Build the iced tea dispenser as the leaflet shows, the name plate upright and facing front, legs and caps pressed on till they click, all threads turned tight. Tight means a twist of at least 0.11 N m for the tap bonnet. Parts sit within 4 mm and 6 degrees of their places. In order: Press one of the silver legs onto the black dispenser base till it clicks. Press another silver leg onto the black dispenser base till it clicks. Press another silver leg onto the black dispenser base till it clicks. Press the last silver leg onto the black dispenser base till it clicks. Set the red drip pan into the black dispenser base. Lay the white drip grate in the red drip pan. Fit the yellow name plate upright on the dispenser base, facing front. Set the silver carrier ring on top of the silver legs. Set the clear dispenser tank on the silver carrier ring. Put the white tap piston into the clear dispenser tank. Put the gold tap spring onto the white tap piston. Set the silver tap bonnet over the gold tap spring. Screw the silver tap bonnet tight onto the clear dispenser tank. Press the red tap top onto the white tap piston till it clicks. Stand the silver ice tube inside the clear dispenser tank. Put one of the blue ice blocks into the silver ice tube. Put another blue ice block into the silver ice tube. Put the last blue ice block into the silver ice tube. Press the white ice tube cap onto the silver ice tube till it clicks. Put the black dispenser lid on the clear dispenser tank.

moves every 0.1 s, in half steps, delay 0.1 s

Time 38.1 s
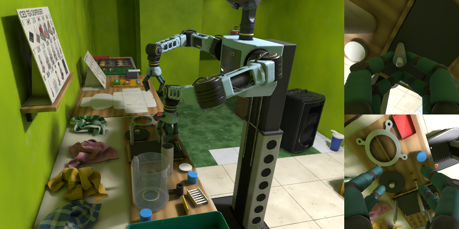C524 R478616606500600500597500477059t519462631i519538631m481538631r481462631e529551660 L497647516490599491433500574010t519511629i519484630m481495628r481504627e533570454

L502494496t500503500i500497500m500497500r500503500
L504482497t500505500i500496500m500496500r500504500
L504464497t500509501i500493500m500489501r500511501
L504438497t500509501m500488502r500512502
L501420494t500505501i500499500m500490502r500510502
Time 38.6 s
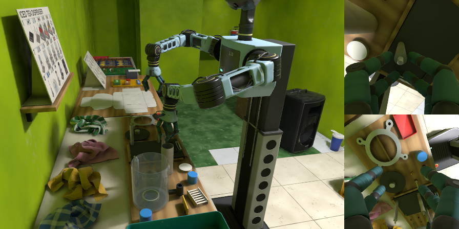C524 R477616605500600500597500477059t519462631i519538631m481538631r481462631e529551661 L497644516491599493433500574025t519519630i519477630m481487629r481513629e533569453

L485414472500494500500m500494502r500507502
L468420448500488500500t500500501
R502500498 L452446417500480498500i500501501m500498501
L442474400500476498500
L435502389500474500500m500499500
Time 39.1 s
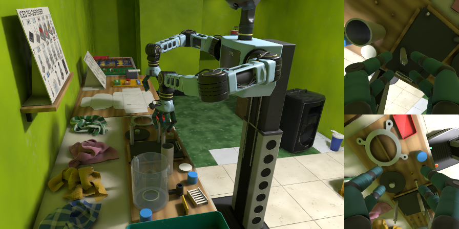C524 R477616606500600500597500477059t519462631i519538631m481538631r481462631e529551661 L492629508492599493428500569028t519522631i519477631m481479631r481521631e536562448

L434518385500474500500
L432526385500476500500
L434530385500476500500
L439528394500478502500
L446526403498478502500
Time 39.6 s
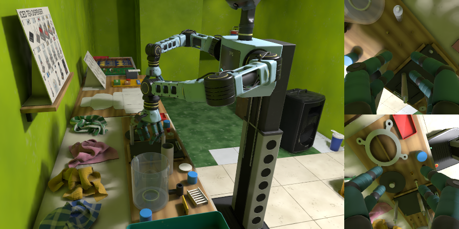C524 R477616605500600500597500477059t519462631i519538631m481538631r481462631e530551661 L478633486495600492417500556028t519522631i519478631m481478631r481521631e540563443

L457522422498482502500
L469516442498488502500
L482510466500492502500
L490504483500496502500
hold
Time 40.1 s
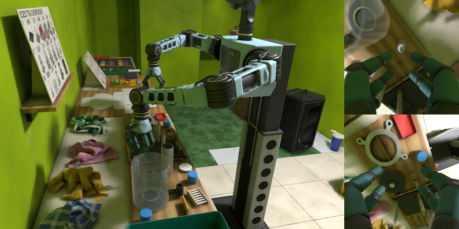C524 R477616605500600500597500477059t519462631i519538631m481538631r481462631e530551661 L471637473495600491412500548028t519522631i519478631m481478631r481521631e540565443

hold
hold
hold
R505508505500488500500t500488500i500512501m500512501r500488501 L504512500
R507518511500474500500t500479500i500521501m500521501r500479501 L504528500
R512534520500456500500i500519500m500519500r500481500 L504550500
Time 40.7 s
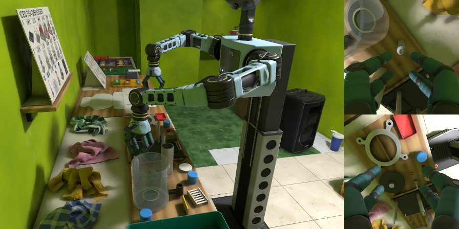C524 R477617606500600500598500480072t519455632i519543632m481543632r481457632e530551661 L470638472495599491412500547028t519522631i519478631m481478631r481521631e540565443

R513544524500442500500 L504564500e492522515
R515550528500434500500 L502562500
R514552530500430500500 L502552500
R516552530500428502500 L502532498
R516554530500428502500 Lt500494500i500506500m500506500r500494500
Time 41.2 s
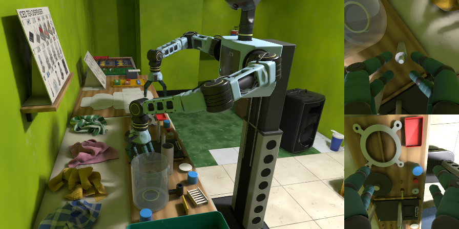C524 R479625610501600500599500515101t519441631i519558631m481558631r481442631e533554663 L470648472495599491412500547028t519522631i519478631m481478631r481521631e539569446

R516554530500428502500 L504506499t500490500m500510500r500490500
R516554532500428500500 Lt500495500i500506500m500505500r500495500
R516554532500428500500 L502502500t500495500i500506500m500505500r500495500
R516554532500428500500 Lt500498499i500503499m500502499r500498499
R516554530500428502500 Lt500493498i500509497m500508497r500492497
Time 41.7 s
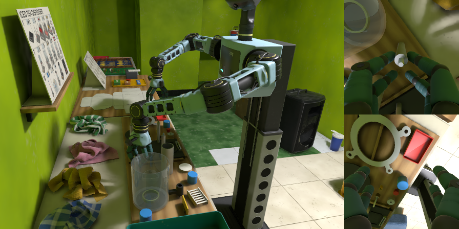C524 R482637617501600500576500565101t519441631i519559631m481559631r481441631e537557665 L470650472495599491412500547015t519515631i519483632m481486631r481514631e539570446

R514554532500428502500 Lt500490495i500515493m500513494r500487494
R514552530500428502500 Lt500489495i500517493m500514494r500487494
R516554530502428500500 L504498499t500489496i500517493r500490496
R516554530502428500500 L504488499r500492497
R516554530500428502500 L502476498
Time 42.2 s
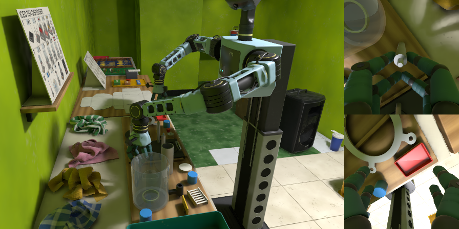C524 R485648624500600500536500593101t519441631i519559631m481559631r481441631e539559666 L470650472495599491412500547012t519513631i519484631m481494628r481506628e538570446

R514552530500428502500 L502460502
R514550530500430502500 L499446510
R515544528500438500500 L496438534
R513538524500448500500 L490434561
R508524513500466500500 L483440591
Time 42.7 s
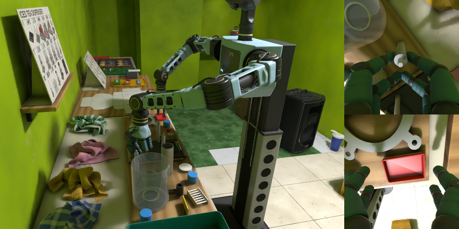C524 R487658629500600500490500600101t519441631i519559631m481559631r481441631e540560666 L469642475495599491412499547012t519513631i519484631m481494628r481506628e538567445

R505512507 L480450610
L477458620
L479466624
L480476616
L483486605
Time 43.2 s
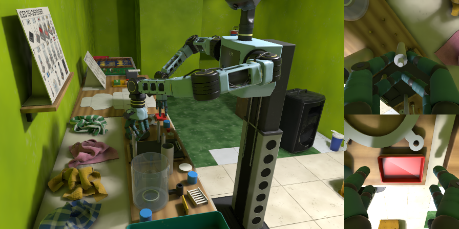C524 R488661631500600500479500598101t519441631i519559631m481559631r481441631e539561666 L465633497495599491412500547012t519513631i519484631m481494628r481506628e531564457

R502498498 L489502575
L494516546
L500518520
hold
hold
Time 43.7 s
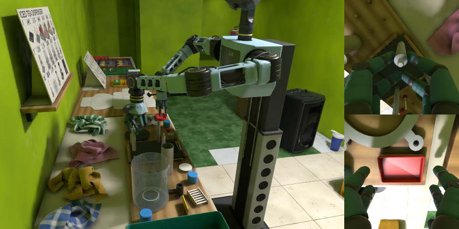C524 R488661631500600500479501598101t519441631i519559631m481559631r481441631e539561666 L463634509495599491412500547012t519513631i519484631m481494628r481506628e526565469

hold
hold
L502514500498500500500
L500530500
L500538500
L502536498
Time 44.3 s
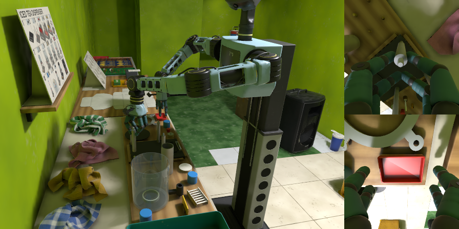C524 R488661631500600500479500598101t519441631i519559631m481559631r481441631e539561666 L463636510495599491412500547012t519513631i519484631m481494628r481506628e526566470

L502530498
L504524499
L502520498
L502518498
L502514498
